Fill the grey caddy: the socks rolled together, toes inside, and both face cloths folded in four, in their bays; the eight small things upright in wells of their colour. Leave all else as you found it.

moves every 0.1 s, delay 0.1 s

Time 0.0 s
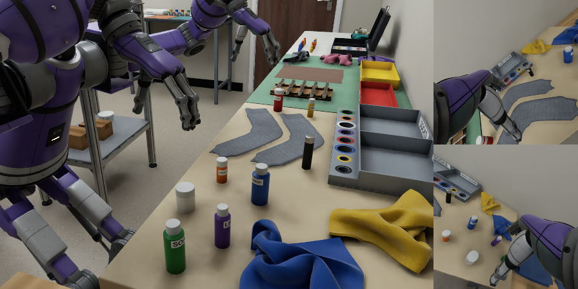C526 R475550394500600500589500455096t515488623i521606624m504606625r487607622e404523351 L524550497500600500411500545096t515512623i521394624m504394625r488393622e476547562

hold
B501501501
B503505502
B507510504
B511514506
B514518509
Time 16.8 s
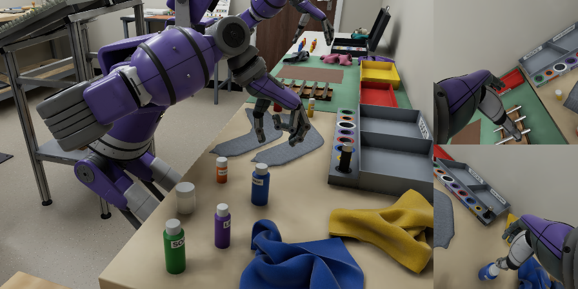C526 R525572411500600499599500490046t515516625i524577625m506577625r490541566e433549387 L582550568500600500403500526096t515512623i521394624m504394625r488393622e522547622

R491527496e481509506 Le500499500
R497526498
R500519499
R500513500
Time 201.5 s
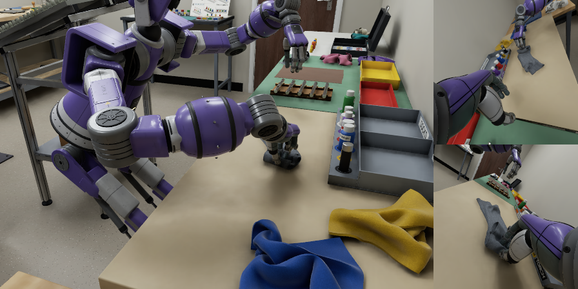C526 R539601448513597519555477581007t515535624i524557625m506556625r490541560e450566404 L563569553500600500474500596042t515482624i524425625m506424625r490460566e515560620

Rt500501500r500499503
hold
R500502501r500500502
Rt501504499
Rt501508498i499497499m500497499
Rt501513496i499494498m500495498r500501498
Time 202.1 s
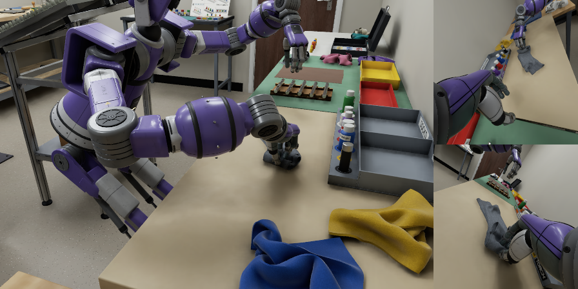C526 R539601448513597519554477581006t515535624i524557625m506556624r490541563e450566404 L563569553500600500474500596042t515482624i524425625m506424625r490460566e515560620

Rt502515495i499493497m500494497r500500497
Rm499494498r500500497
Rt501512496m499494498r500500497
Ri498494498
Rr500501497
hold
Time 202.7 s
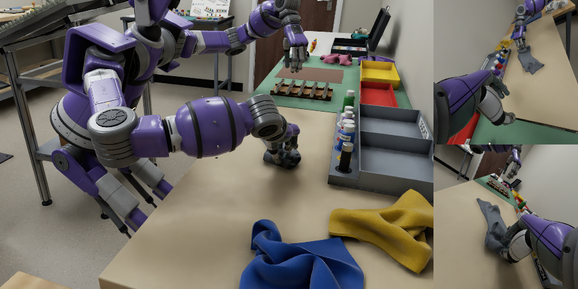C526 R539601448513597519554477581004t515537624i524556625m506555625r490541559e450566404 L563569553500600500474500596042t515482624i524425625m506424625r490460566e515560620

R500501500t502511496m500495498r500501498
R500500500498500501500r500501499
R501499501497500502500t502511497
R501497503495499504500
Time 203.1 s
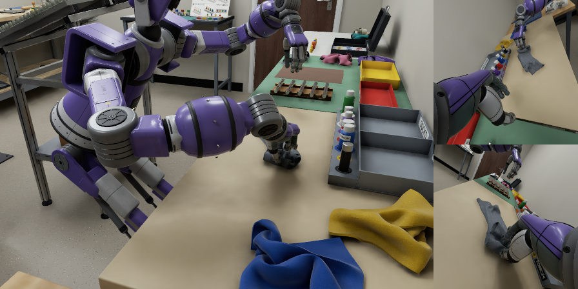C526 R539601448513598518555478581004t515537624i523557625m506555625r490542556e450566404 L563569553500600500474500596042t515482624i524425625m506424625r490460566e515560620

R501495503493498505500i499495499
R501493503492498505500t501510497
R501491504490499506500t501509497
R501490505490499506500t501507498m500496499
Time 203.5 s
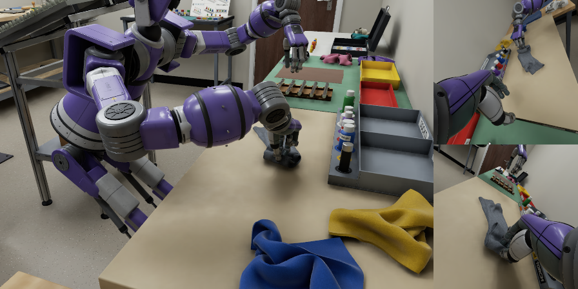C526 R539599449506599509554489584004t515537624i523556626m506555625r490543556e455563406 L563569553500600500474500596042t515482624i524425625m506424625r490460566e515560620

R502491505490498506500t501506498i500497499m500497499
R502492505490497506500t501505499m500498499r500500501
R501492505489497507500t501504499m500498499r500499503
R501492506490498506500t500503499i500498499r500499504
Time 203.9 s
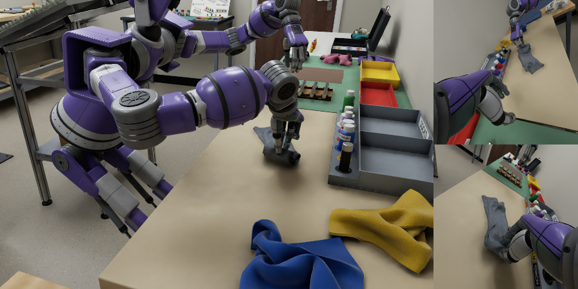C526 R539595451496600493551508585004t515536624i524556625m506555625r490543556e463557409 L563569553500600500474500596042t515482624i524425625m506424625r490460566e515560620

R502492507490497506500m500499500r500499504
R502494507489497506500t500503499i500499500r500499503
R501494507490497505500r500499502
R501494507490496505500r500499502
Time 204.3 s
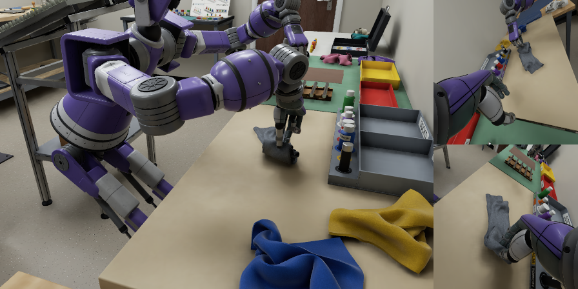C526 R539592453488597477546526585005t515536624i524556625m507555625r490541561e471552413 L563569553500600500474500596042t515482624i524425625m506424625r490460566e515560620

R501494508490496505500e517486514
R501495509490496505500t500502500
R501495510489496505500r500500501
R501496510489496505500
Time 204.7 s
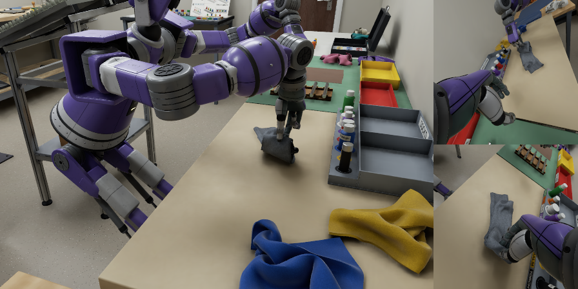C526 R540589456482590460538544581005t515536625i524556626m506555625r490540563e480546421 L563569553500600500474500596042t515482624i524425625m506424625r490460566e515560620

R502496511490496504500
R501496512490495504500
R501497513490495504500r500500501
R501497511491496503500
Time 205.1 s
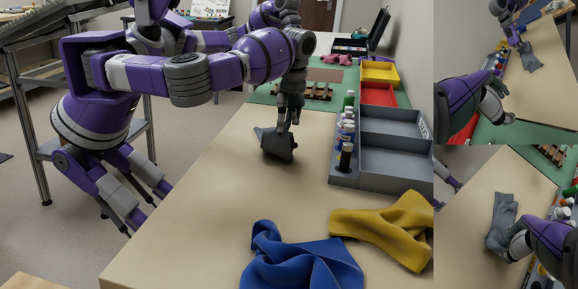C526 R540587460479582447530557576005t515536625i524556626m506555625r490540564e485543427 L563569553500600501474500596042t515482624i524425625m506424625r490460566e515560620

R501498509493496502500
R500498506495497502500
R500499504
hold
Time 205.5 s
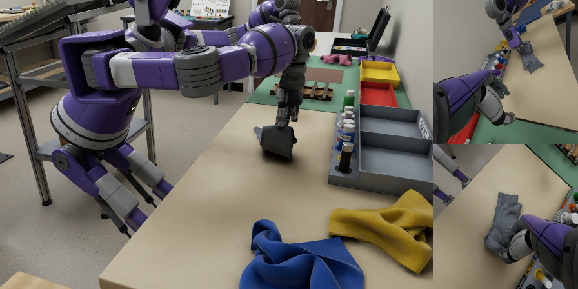C526 R540586463479574437523567571005t515536625i524556626m506555625r490540565e489541433 L563569553500600500474500596042t515482624i524425625m506424625r490460566e515560620

R500500500499500500500
hold
hold
hold
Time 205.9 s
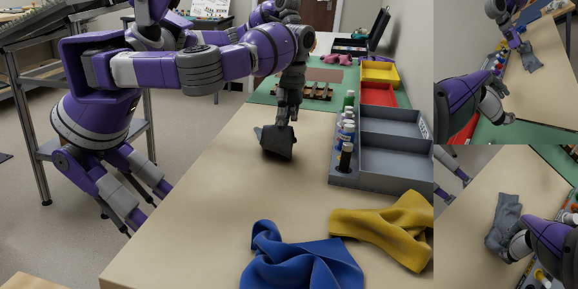C526 R540586464479574436523567570005t515536625i524556626m506555625r490540565e490541434 L563569553500600500474500596042t515482624i524425625m506424625r490460566e515560620

hold
R500501502500499500500
R500502504498498501500
R500502506496497501500
R500502508495496501500
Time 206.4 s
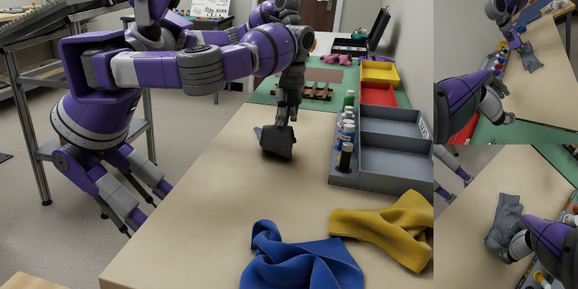C526 R540586465480572434521569569005t515536625i524556626m506555625r490540565e490541434 L563569553500600500474500596042t515482624i524425625m506424625r490460566e515560620

R500503510494494502500
R500503511493494502500
R500504512493494501500
R499504512493494501500e506497513
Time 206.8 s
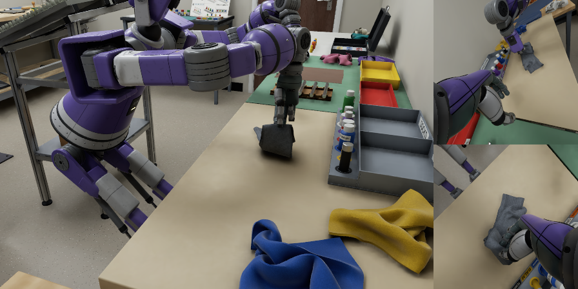C526 R541587469485564425513577563005t515536625i524556626m506555625r490540565e494541441 L563569553500600500474500596042t515482624i524425625m506424625r490460566e515560620

R499504511494494501500e506496513
R500504511496495501500
R500505511497495501500
R500506510498496501500
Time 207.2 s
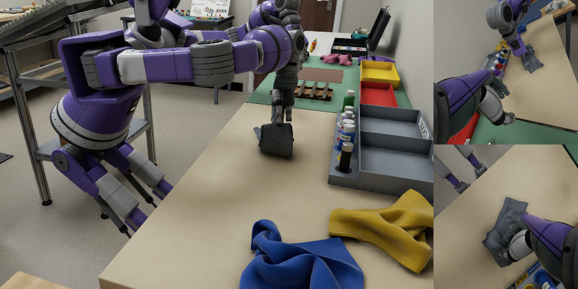C526 R541589474491558419507581558005t515536625i524556626m506555625r490540565e496540446 L563569553500600500474500596042t515482624i524425625m506424625r490460566e515560620

R500506509499496500500
R500506510500496500500
R500506510500497500500
R501506509501497500500
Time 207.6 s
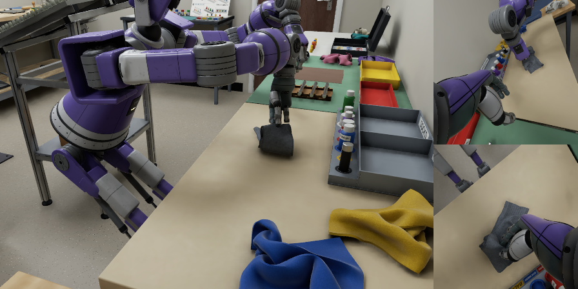C526 R541592478495557418503582557005t515536625i524556626m506555625r490540565e498542449 L563569553500600500474500596042t515482624i524425625m506424625r490460566e515560620

R501506508504497500500
R500506508507498500500
R500505506508500499500
R500503503507500499500
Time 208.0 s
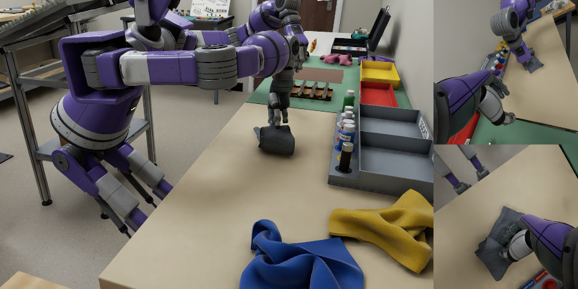C526 R541594482497563422502578563004t515536625i524556626m506555625r490540565e498543449 L563569553500600500474500596042t515482624i524425625m506424625r490460566e515560620

R500502502505500500500
R500502501504500500500
R500501501502500500500
hold
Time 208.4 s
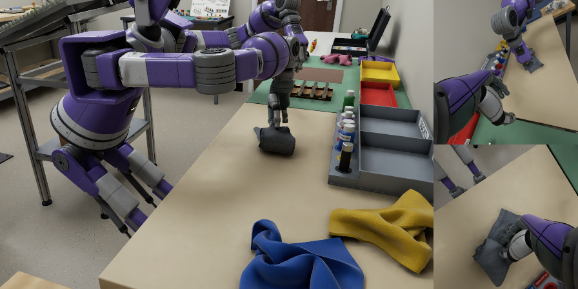C526 R541596483498569427502573569004t515536625i524556626m506555625r490540565e497545446 L563569553500600500474500596042t515482624i524425625m506424625r490460566e515560620

hold
hold
R500500500503500500500t500501500i500500499m500500499
R500499500507500500500t500497500i500505500m500505500r500500501
R500499500511500500500t500492499i500510500m500510500
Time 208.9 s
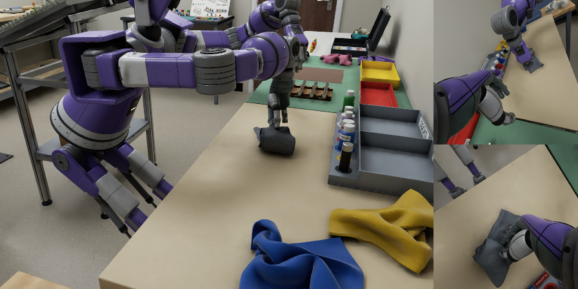C526 R541595483498570428502572570004t515536625i524556625m506555625r490540565e497545446 L563569553500600500474500596042t515482624i524425625m506424625r490460566e515560620

R500499500514500499500t500491499i500510500m500511500r500500501
R500499500516500499500t500493500e491506482
R500499499516500500500i500503500
R500500499515500500500
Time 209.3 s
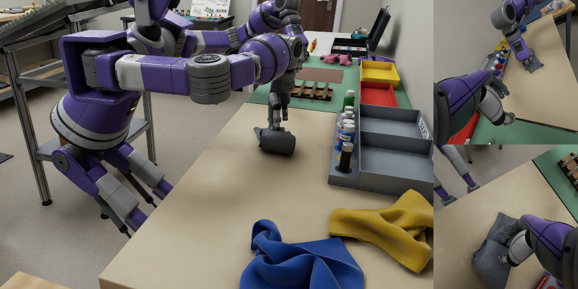C526 R541595484499584446503554584025t515527624i524566625m507567625r490540566e492548437 L563569553500600500474500596042t515482624i524425625m506424625r490460566e515560620

R500500500515500500500
R500500500516500499500
R500500499515500499500
R500501499515500500500
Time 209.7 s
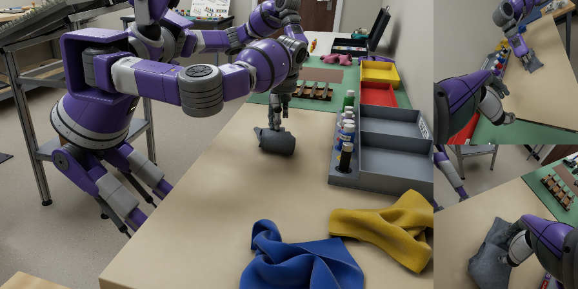C526 R541596484499595467503533594026t515526625i524567625m507567625r490540566e488554431 L563569553500600500474500596042t515482624i524425625m506424625r490460566e515560620

R500502499516500500500
R500502499515500500500
R500502499515501500500
R501501500511501500500
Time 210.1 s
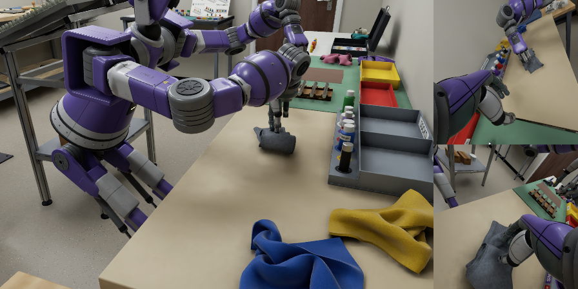C526 R541596485499599487503513599026t515526625i524567625m507567625r490540566e485559427 L563569553500600500474500596042t515482624i524425625m506424625r490460566e515560620

R500501499507500500500
hold
hold
hold
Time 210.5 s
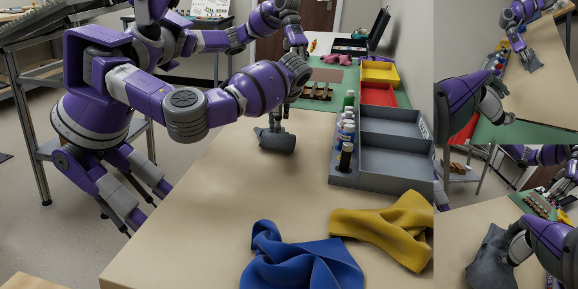C526 R541597485500600500504500600026t515526625i524567625m507567625r490540566e482563425 L563569553500600500474500596042t515482624i524425625m506424625r490460566e515560620

R500497500t500495500i500505500m500505500e499497498
R500494500t500490500i500511500m500511500e500494498
R500490500t500485500i500515500m500515500e500494499
R500487500501500500500t500488500i500512500m500512500e501494500
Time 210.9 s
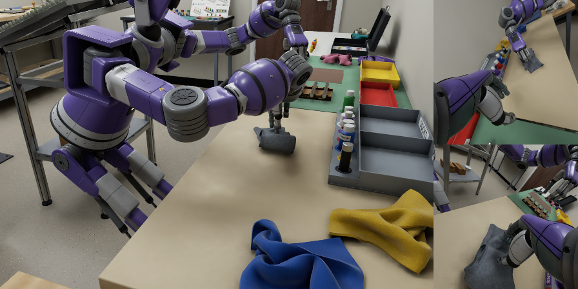C526 R541595485500600499504501600041t515519625i524575625m507575625r490540566e482561425 L563569553500600500474500596042t515482624i524425625m506424625r490460566e515560620

R500483499501499499500e500492499
R500482496501499499500
R500483491503500500500
R499486486506500500500
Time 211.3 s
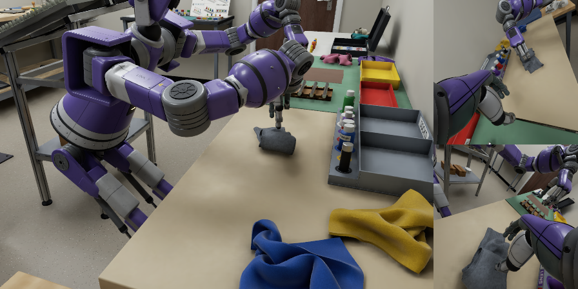C526 R541588484501600502503498600059t515510625i524584625m507584625r490540566e482558424 L563569553500600500474500596042t515482624i524425625m506424625r490460566e515560620

R499490483507500500500
R500492482508500500500
R500494483507500500500
R500495486506500500500
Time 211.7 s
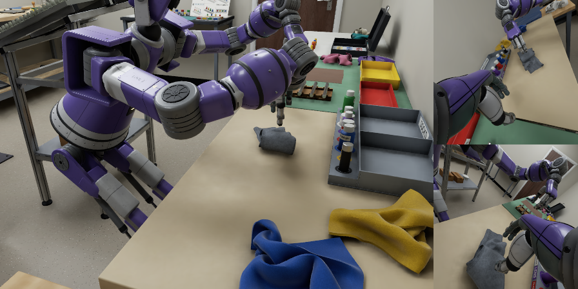C526 R541583478501599511503489599060t515510625i524584625m507584625r490540566e479559421 L563569553500600500474500596042t515482624i524425625m506424625r490460566e515560620

R500496491504500500500
R500498495502500500500
R500499497
hold
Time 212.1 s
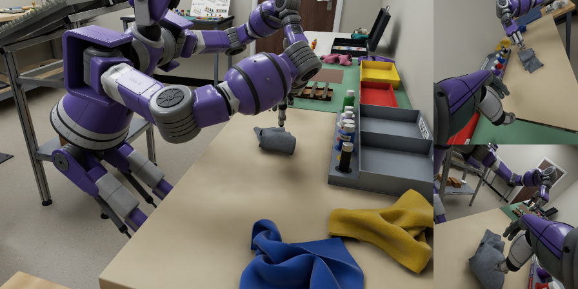C526 R541582474501598518503482598060t515510625i524584625m507584625r490540566e477560419 L563569553500600500474500596042t515482624i524425625m506424625r490460566e515560620

hold
hold
R499502499501501500500t500506500i500495500m500495500
R499504497501503500500
R498506493502504500500t500506500i500495500m500495500
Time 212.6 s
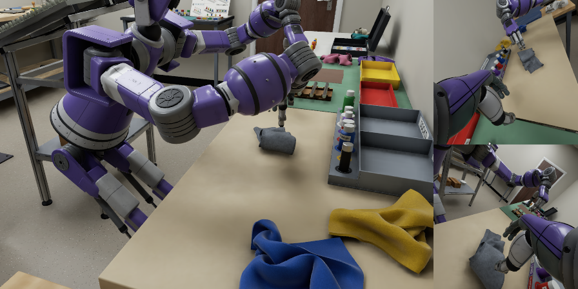C526 R541582473501598518504482598054t515513625i524582625m507582625r490540566e476561419 L563569553500600500474500596042t515482624i524425625m506424625r490460566e515560620

R498507491503506500500t500504500i500495500m500495500
R498510489503507500500t500499500i500499500m500499500
R498512488503508500500t501507499i500497500m500497500r500500499
R498513489504507500500t500502500r500500501e484507490
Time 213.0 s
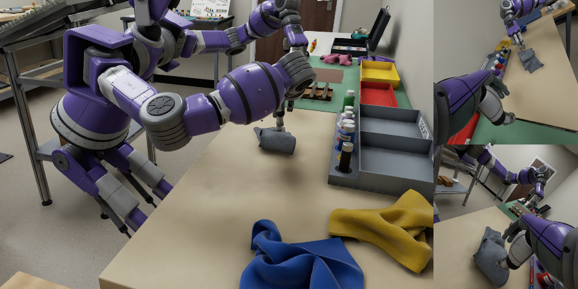C526 R540586469503598522513478597046t515516625i524577625m507577625r490540566e470565415 L563569553500600500474500596042t515482624i524425625m506424625r490460566e515560620

R498514492503505500500t501507499i500496500m500497500r500500499
R498516495502503500500t501514497i499492499m500492498r500500497
R499517498t500498500i499500500m500500501r500500501
R500517500i500503500m500502501r500500502
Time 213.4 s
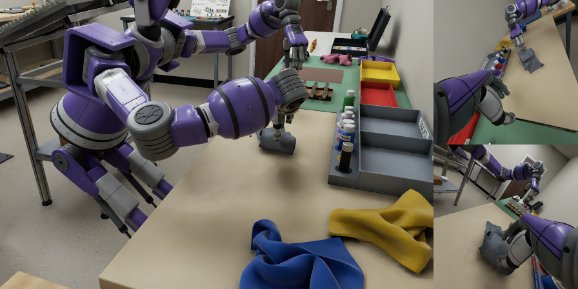C526 R539592466505597526520474595028t516528623i523571625m507571624r490540564e466568413 L563569553500600500474500596042t515482624i524425625m506424625r490460566e515560620

R501516500r500500502
R500515500
R500512500t500499500
R500508500
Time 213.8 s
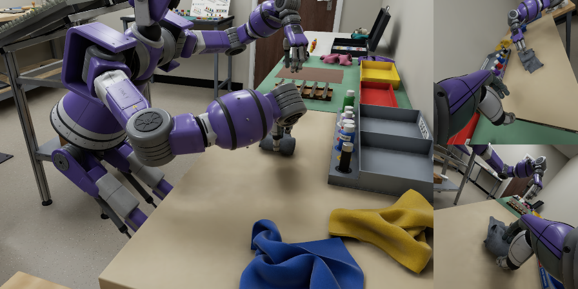C526 R539598466505597526520474595041t515519624i524575625m507574626r490540566e466571413 L563569553500600500474500596042t515482624i524425625m506424625r490460566e515560620

R500505500
R500503500i500499500
hold
hold
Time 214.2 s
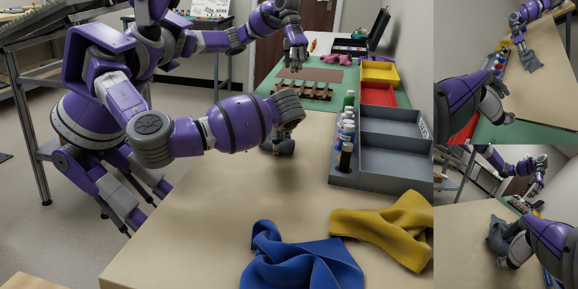C526 R539601466505597526520474595041t515519624i524575625m507575625r490540566e465572413 L563569553500600500474500596042t515482624i524425625m506424625r490460566e515560620

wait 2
Rt500505500i500495500m500494500
R500500501t500511500i500490500m500488500
Rt500511500i500489500m500488500
Rt500511500i500488500m500494499
Rt500503500i500495500m500494499
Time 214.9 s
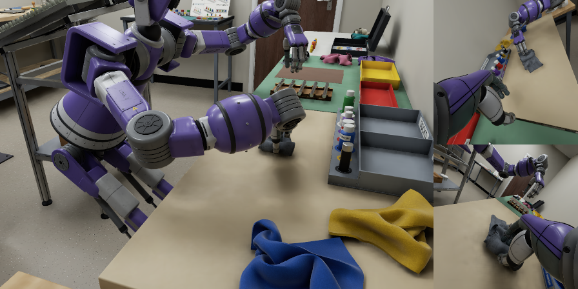C526 R539601466505596526520474594021t515529624i524565625m507564626r490540566e465572413 L563569553500600500474500596042t515482624i524425625m506424625r490460566e515560620

Rt500503500i500495500
Rt500504499i499496499m499498499
Rt501515495i499490497m499494497r500500497
Rt503525491i498486495m499489495
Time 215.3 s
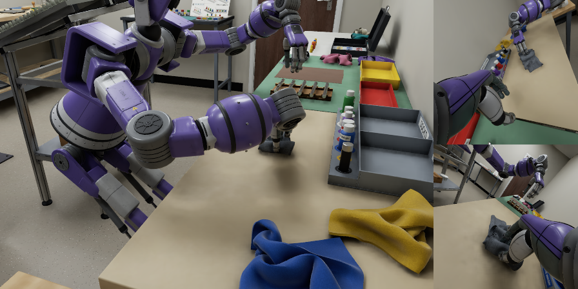C526 R539600466505596526520474594015t515532624i524562626m507561625r490540566e466572413 L563569553500600500474500596042t515482624i524425625m506424625r490460566e515560620

Rt503522491i498487495m500489496r500500497
Rt502518493i498489496r500500497
R500502501t502517494m499492497r500500497
Rt502515494i498491497r500500497
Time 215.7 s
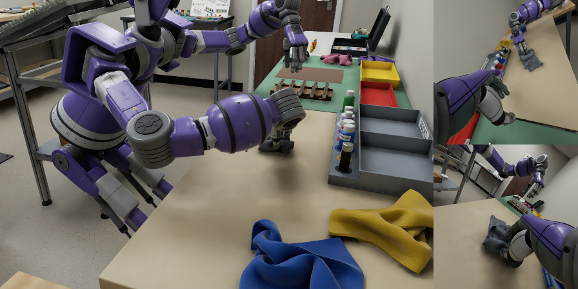C526 R539600466505596526520474594005t515539623i524558625m507558624r490540562e466572413 L563569553500600500474500596042t515482624i524425625m506424625r490460566e515560620

R500502501t502512496i498492498m499493498r500500497
R500502501t501505498i499495499m500497499
R501502502t501501500i500497500m500499500r500501497
Rt501501500r500501499
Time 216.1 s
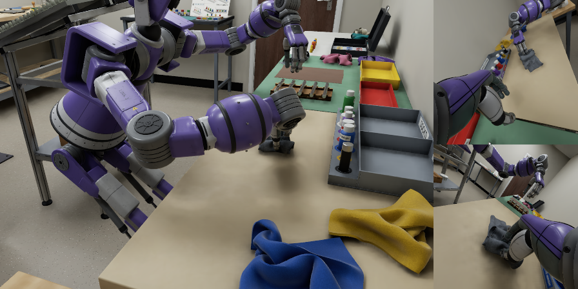C526 R539601467505597526520474595006t515537623i523557625m506558624r490540558e466572413 L563569553500600500474500596042t515482624i524425625m506424625r490460566e515560620

R500502502t500501500r500501501
Ri500499499r500500503
R500502501t500501500r500500503
Rr500500503
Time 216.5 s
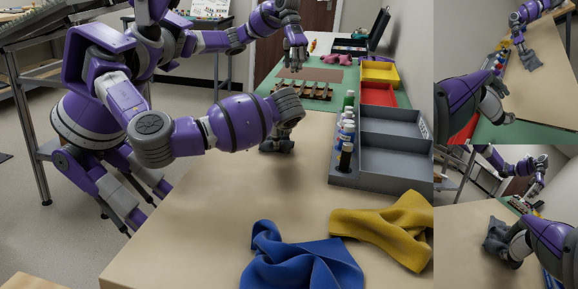C526 R539600467505597526520474595007t515535624i524557625m506558624r490541559e466572414 L563569553500600500474500596042t515482624i524425625m506424625r490460566e515560620

Ri500499500m501500500
Rr500499502
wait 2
R500502501r500500501
hold
Rt501501500
Rr500500501
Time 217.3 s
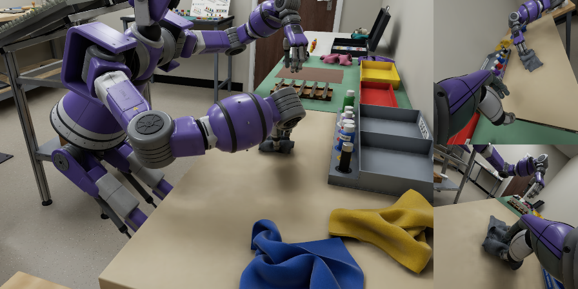C526 R539600468505597526520474595008t515534625i524556625m507558624r490541564e466572414 L563569553500600500474500596042t515482624i524425625m506424625r490460566e515560620

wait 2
Rm500501501
Rt500504499i500499500m500499500
Rt501509497i499497499m499497499r500500499
Rt501513496i499494498m499495498r500500497
hold
Rt501512496i499494498m500495498r500500497
Rr500500497
hold
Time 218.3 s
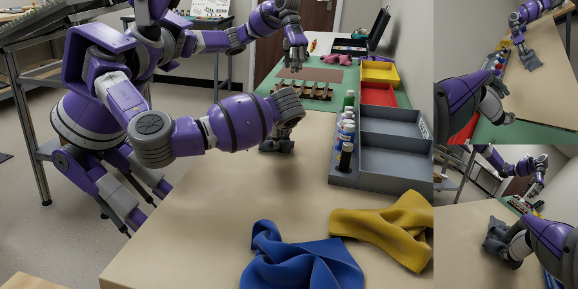C526 R539600468505597526519474595005t515536624i524556625m506557624r490541560e466572414 L563569553500600500474500596042t515482624i524425625m506424625r490460566e515560620

Rt501511497i499495499m500496499r500501497
hold
R500501500499501500500t501510497
R500500501497500501500t501509498r500501499
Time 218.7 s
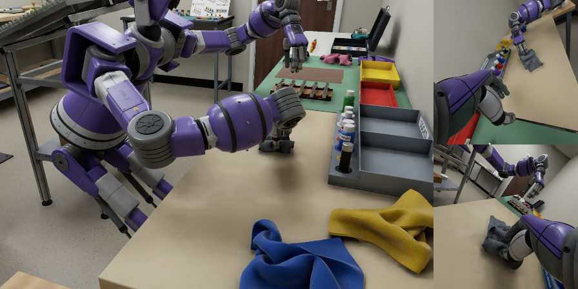C526 R540600468505597525520474595005t515536624i524555625m507557625r490542557e466572414 L563569553500600500474500596042t515482624i524425625m506424625r490460566e515560620

R500499502496500501500t501507498i499497499m500497499
R500497503493500501500t501505498m500498499r500501500
R500495504491499502500t501505499m500498500r500500502
R501492505489499502500t501504499i500498499m500499500r500499503e511483503
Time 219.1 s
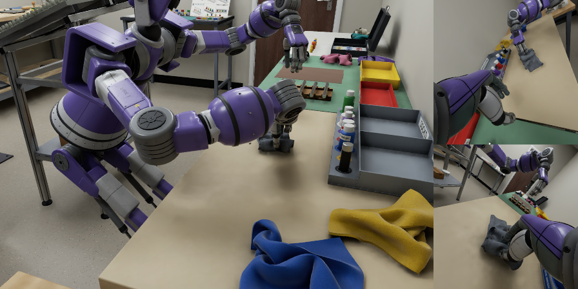C526 R539599468504598517520482596006t515535624i523555625m507557625r490543557e467570414 L563569553500600500474500596042t515482624i524425625m506424625r490460566e515560620

R501491505488499502500r500499504
R500491505488499502500t500504499i500499500r500499503
R500492505488499502500t500503499r500499503
R500492506488498502500
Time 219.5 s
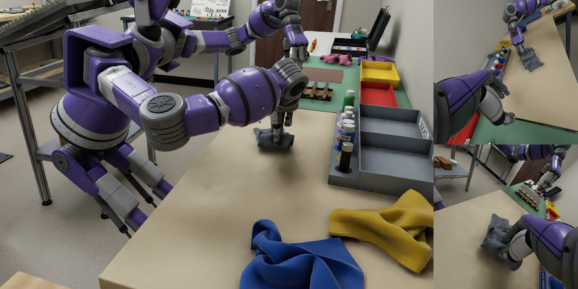C526 R540596470500600500519500598007t515535625i524556626m507557625r490541561e472563416 L563569553500600500474500596042t515482624i524425625m506424625r490460566e515560620

R500493506488498502500r500500502
R500494507487498502500
R500495507487498502500
R500495507488498502500r500500501
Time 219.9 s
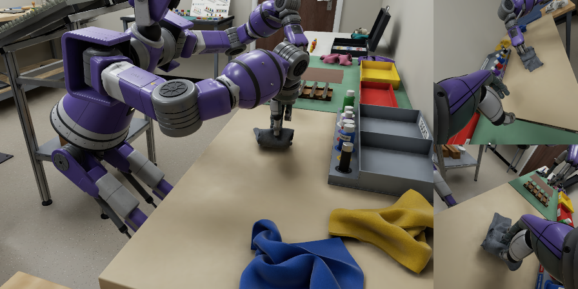C526 R539593472497598478515522596007t515535625i524556626m507557625r490541563e480556421 L563569553500600500474500596042t515482624i524425625m506424625r490460566e515560620

R500495507488498502500
R500495507488498502500
R500495508488498501500
R499496509487498501500e512485515
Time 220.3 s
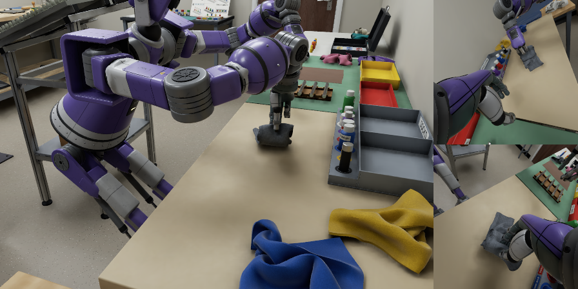C526 R539590474495593463512538592007t515535625i524556626m507557625r490541564e484552426 L563569553500600500474500596042t515482624i524425625m506424625r490460566e515560620

R499496510488497502500e512485517
R500496511488497502500r500499501
R500497512488497501500
R499498513488497501500
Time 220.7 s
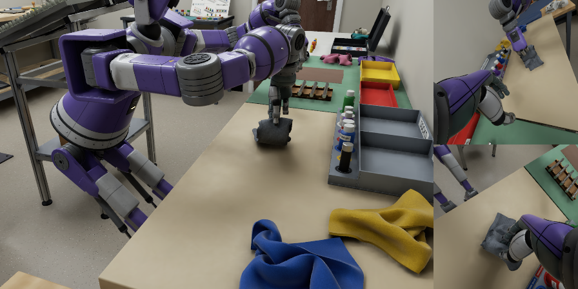C526 R539588478495583444506556582007t515535625i524556626m507557625r490540565e491545435 L563569553500600500474500596042t515482624i524425625m506424625r490460566e515560620

R499497514488496500500
R498499514488496500500
R498499513489496500500
R499501512491496501500e508489520
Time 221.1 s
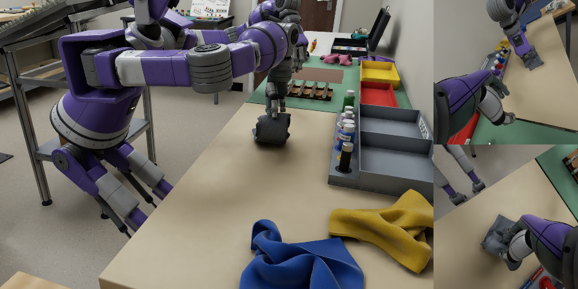C526 R539587483498573431502569573007t515535625i524556626m507557625r490540565e495542442 L563569553500600500474500596042t515482624i524425625m506424625r490460566e515560620

R500501509493497500500e505488515
R499501506495498500500e503493510
R499500504e501493505
Re500496502
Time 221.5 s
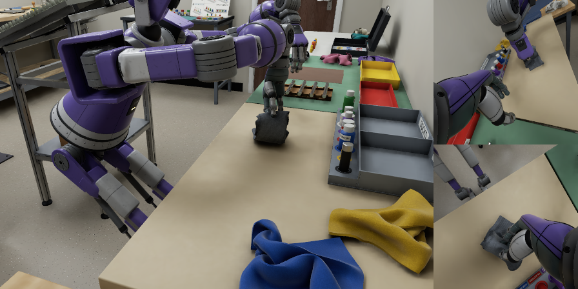C526 R538587487501566424499576566007t515535625i524556626m507557625r490540565e497537450 L563569553500600500474500596042t515482624i524425625m506424625r490460566e515560620

R500500500
R500501499500500500500
hold
R500500500
hold
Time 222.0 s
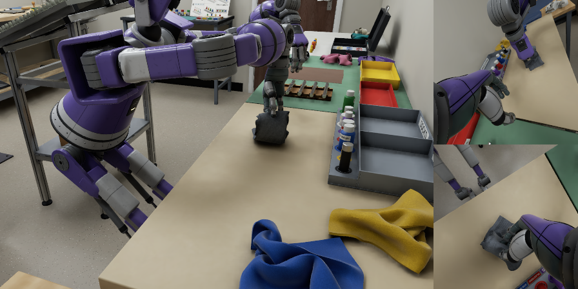C526 R538588487501566424499576566007t515535625i524556626m507557625r490540565e497537449 L563569553500600500474500596042t515482624i524425625m506424625r490460566e515560620

R500500501
R500500502499500500500
R499500504498499500500
R499500506497498500500
R499501508497498500500
